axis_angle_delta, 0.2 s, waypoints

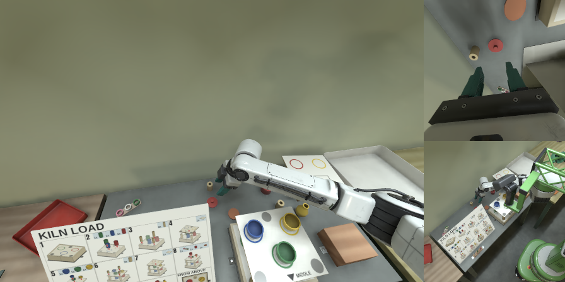R 851 24 904, 16 34 -93, -97 24 -8, 48. Base. Camera 522 169 1476, 71 -23 -67, -31 -95 0

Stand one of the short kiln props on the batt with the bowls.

position: 2.8 0.6 -2.0; rotation: 0.35 -0.01 -0.94 9.6
base: 0.0 0.0 0.0
